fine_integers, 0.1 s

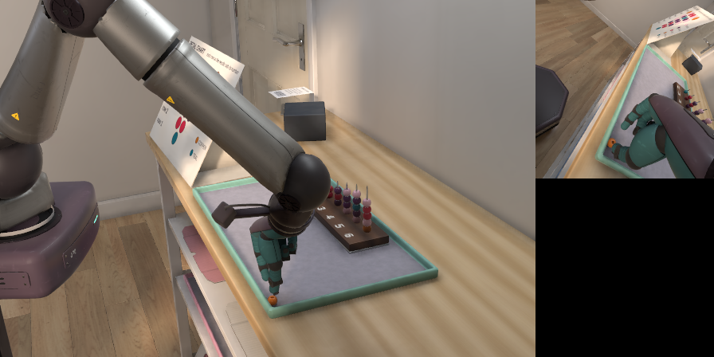R 458 -23 48, 0 0 -100, -37 93 0, 13, tips 15 27 125, 15 67 125, 6 44 74, -10 40 66, -21 39 59. Camera 521 -921 598, -6 92 -39, 100 4 -5
45780,-2282,4813,5840,-30853,-28,1306,1542,2717,12456,1509,6680,12502,606,4365,7432,-957,3987,6592,-2094,3931,5930

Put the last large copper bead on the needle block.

45866,-2175,4358,5838,-30852,-26,1265,1575,2739,12481,1492,6642,12493,579,4303,7394,-958,3987,6533,-2084,3951,5953
